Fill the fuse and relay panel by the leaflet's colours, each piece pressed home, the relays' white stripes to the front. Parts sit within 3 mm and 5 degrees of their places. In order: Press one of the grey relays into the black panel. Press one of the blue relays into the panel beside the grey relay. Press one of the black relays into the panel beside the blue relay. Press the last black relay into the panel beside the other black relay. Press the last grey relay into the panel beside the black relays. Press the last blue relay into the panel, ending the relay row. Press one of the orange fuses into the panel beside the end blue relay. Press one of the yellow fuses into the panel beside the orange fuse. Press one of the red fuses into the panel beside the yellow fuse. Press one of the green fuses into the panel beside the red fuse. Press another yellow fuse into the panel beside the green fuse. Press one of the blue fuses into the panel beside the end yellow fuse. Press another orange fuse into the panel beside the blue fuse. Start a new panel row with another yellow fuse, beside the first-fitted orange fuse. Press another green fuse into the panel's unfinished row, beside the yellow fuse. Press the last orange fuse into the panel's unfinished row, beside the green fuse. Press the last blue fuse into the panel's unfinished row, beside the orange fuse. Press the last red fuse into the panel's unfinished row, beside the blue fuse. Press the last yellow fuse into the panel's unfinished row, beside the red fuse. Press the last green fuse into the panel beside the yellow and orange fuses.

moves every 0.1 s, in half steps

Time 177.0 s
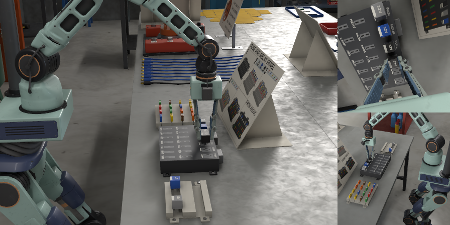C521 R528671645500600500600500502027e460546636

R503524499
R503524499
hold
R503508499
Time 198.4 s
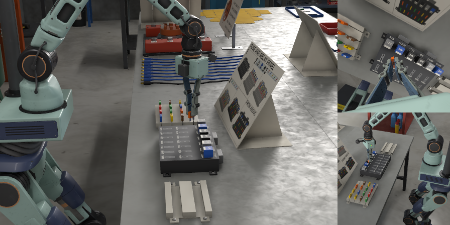C521 R518660667500600500569500427008e450536653

R494502408497538501500
R492502407498538499500
R494500408500538500500
R494502408500538500500
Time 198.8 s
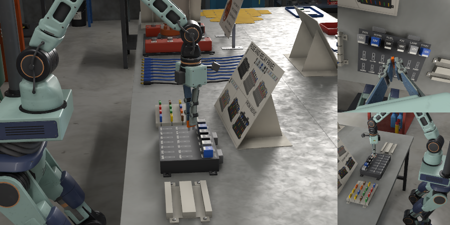C521 R517660647500600500545500411008e448535647

R494506408499540502500
R491514413497538501500
R490522419498538499500
R489530441498536499500
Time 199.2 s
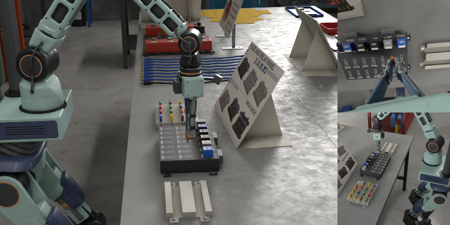C521 R515663627500600500516500401008e449536641

R489534466500530500500
R493522484498518499500
hold
hold
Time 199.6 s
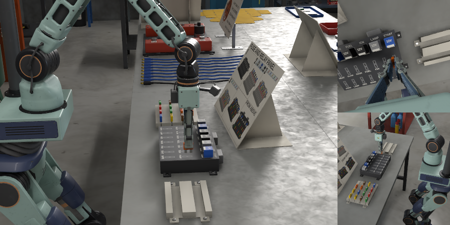C521 R513668623500600499502499400008e451538640

hold
R497508496
R494518494502500501500
R496524495
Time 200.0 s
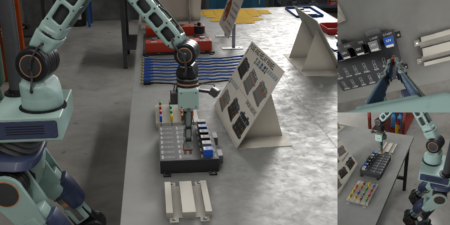C521 R513669622500600500502500400008e451538639

R498524499
R502524501
R502526501
R502524501
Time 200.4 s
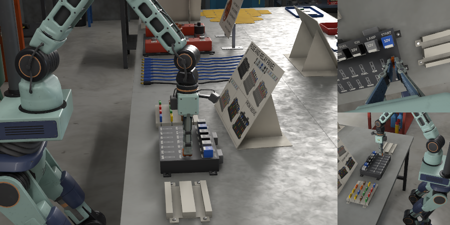C521 R512673622500600500502500400008e454540638

hold
R502508501
R502502501
R502500501
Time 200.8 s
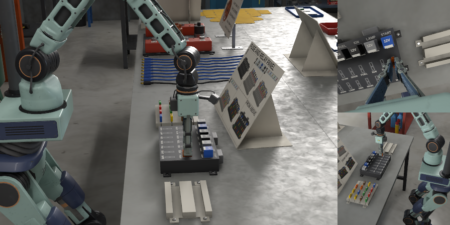C521 R512674622500600500502500400008e454540638

hold
hold
R502500501500500500515
hold
hold
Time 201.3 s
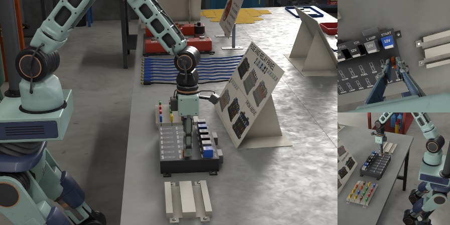C521 R513674622500600500502500400021e454540638

hold
R498488499500494500500
R498468499500480500500
R497456514500470500500
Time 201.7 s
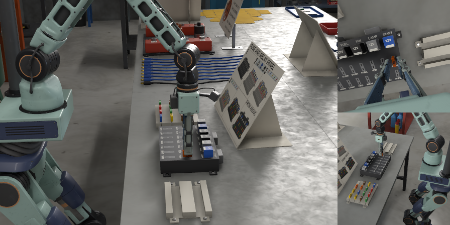C521 R512670622500600500509500400023e452539638

R495456543500464500500
R492468569500462500500
R490486584500460500500
R490500593500460500500
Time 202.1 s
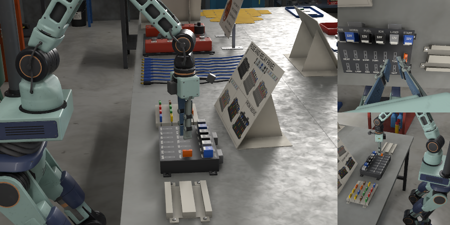C521 R511663635501600500537500407023e446534643

R490504593500462500500
R488502592502462501500
R487502593502462501500
R488504592500462500500
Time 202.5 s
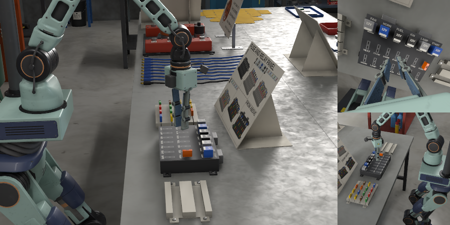C521 R509664656500600500562500422023e445533649

R489504594500462500500
R489504594502462501500
R491504591502462501500
R489504590500462500500
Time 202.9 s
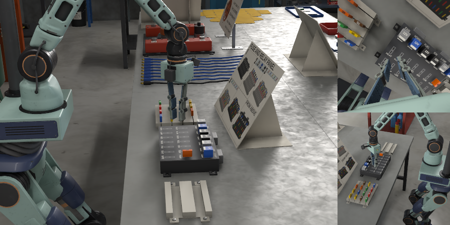C521 R506665677500600500582500443023e446534655

R489502594500460500500
R490504593502462501500
R489506594502460501500
R489512590500462500500
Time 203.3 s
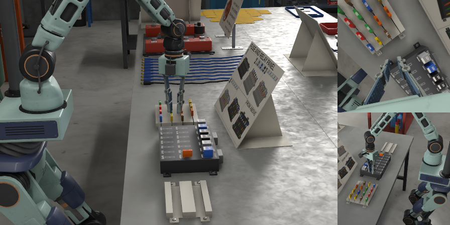C521 R504666697500600500595500470023e449536662

R488522587500462500500
R491530575503462499500
R495532550503466499500
R498524529500476500500
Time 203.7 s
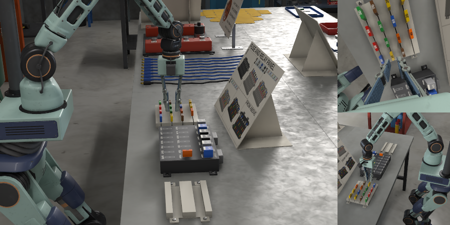C521 R502672713500600500600500498023e455542669

R499512513500490500500
R499502502
R499498497503500499500
hold
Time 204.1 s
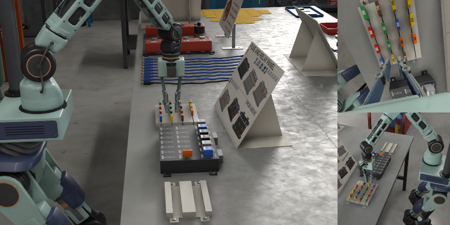C521 R502673715500600500600500502023e456543670

R500500500500500500500
R500510500
R500524500
R499530502
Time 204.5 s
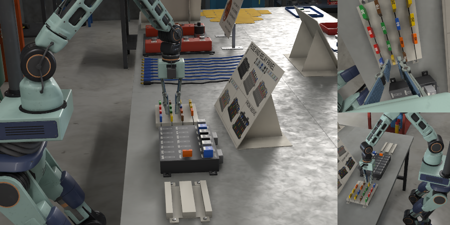C521 R502675715500600500600500503023e457544671

R499528502
R500520500500500500477
hold
hold
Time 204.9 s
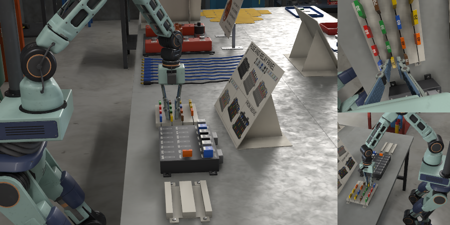C521 R502680715500600500600500503020e459546672

hold
R500500500
hold
hold
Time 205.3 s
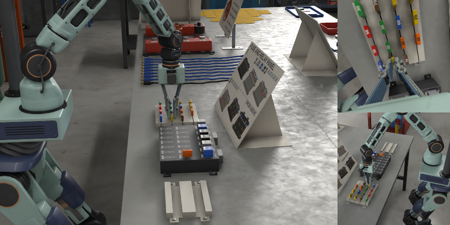C521 R502680715500600500600500503008e459546672

hold
hold
R500478500
R500454500500502500500
R499434497500514500500
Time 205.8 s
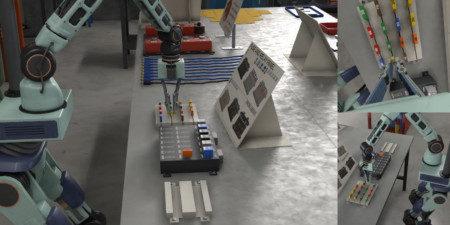C521 R502673715500600500600500501008e456544671

R502428492500526500500
R504432472500534500500
R508446452500538500500
R512470433499538502500
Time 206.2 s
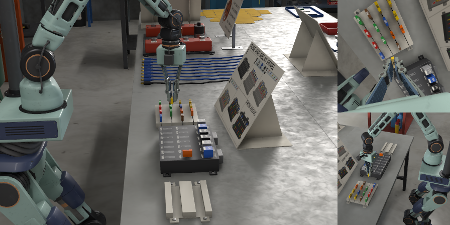C521 R503660707501600500597499475008e448536666

R514490421499538502500
R514500416500540500500
R511500417500538500500
R513502418498538499500
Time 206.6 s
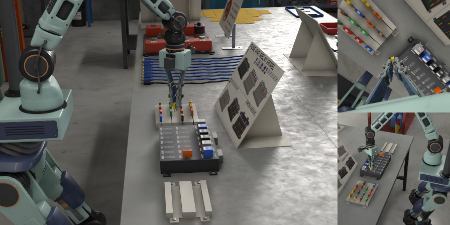C521 R506659689500600501585500447008e445533660

R513502418497538501500
R513502418499538502500
R514502416500538500500
R516502417498538499500
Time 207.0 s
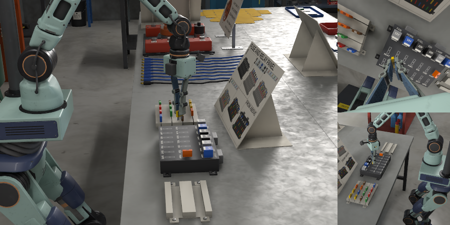C521 R509660670500600500566500425008e444532655

R515502419498538499500
R513502418498538499500
R514502416500538500500
R514502416500538500500
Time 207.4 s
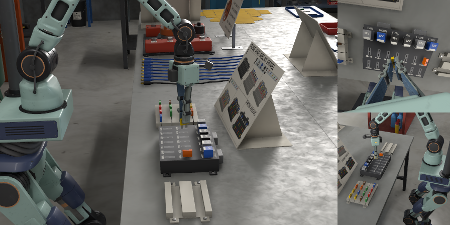C521 R512660652500600500541500409008e445533650

R513506418500540500500
R509514421498538499500
R507522426498538499500
R501530444498536499500
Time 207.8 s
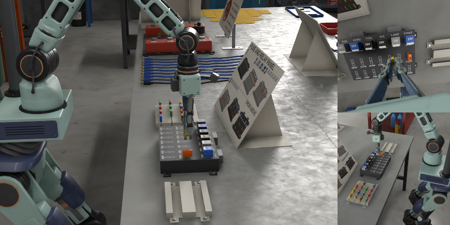C521 R514664635500600500513500401008e448535645

R494534465500530500500
R494522485500518500500
hold
hold
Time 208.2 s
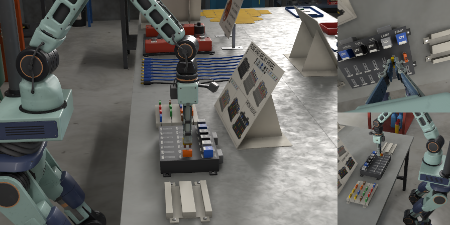C521 R513668632500600500502500400008e450537643

hold
R496506498
R495514497
R496522498
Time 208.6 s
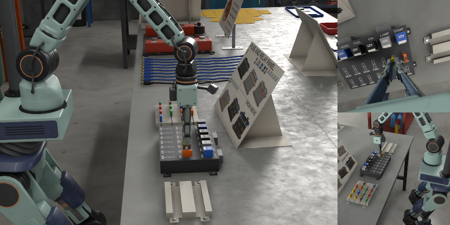C521 R512670632500600500502500400008e451537643

R498524499
R500524500
R500526500
R500522500
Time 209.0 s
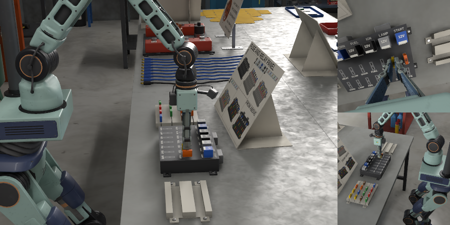C521 R512673631500600500502500400008e453539643

hold
R500506500
R500498500
R500496500
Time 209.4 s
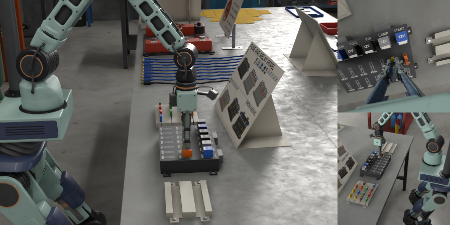C521 R512674631500600500502500400008e453539643

hold
hold
R500500500
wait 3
R500500500500500500515
hold
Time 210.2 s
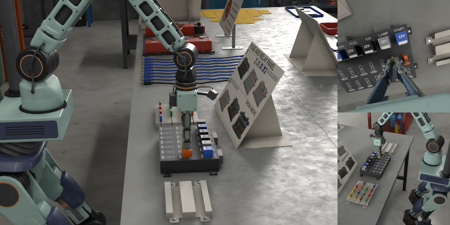C521 R512674631500600500502500400010e453539643

hold
hold
R500492500500496500500
R500470500500482500500
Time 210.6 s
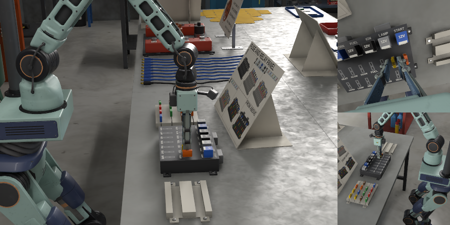C521 R512673631500600500503500400023e453539643

R498454512500472500500
R490454538500466500500
R486468567500462500500
R480486585500460500500
